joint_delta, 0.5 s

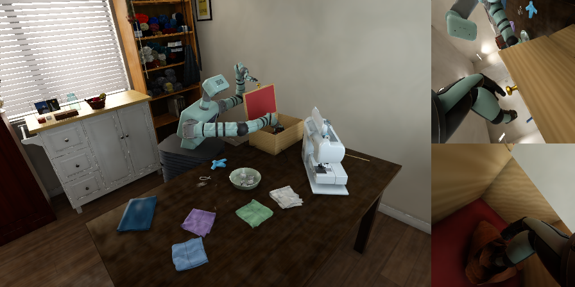R joints 114 9 -80 55 94 -52 31, 607 232 41, 4 6 -100, 53 84 7, 35, tips 13 15 104, 18 62 106, 3 63 105. L joints 38 81 63 120 146 -99 -28, 404 336 413, 93 -8 -37, 4 99 -11, 22, tips 13 -15 104, 13 -63 105, 5 -37 62. Torso joints 78. Base. Camera 852 -1369 845, -38 80 -47, 92 39 -8

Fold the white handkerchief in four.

R505531497552492492533499t500500500i500500500m500500500 L500500500500500500500499t500500500i500500500m500500500 B500500500
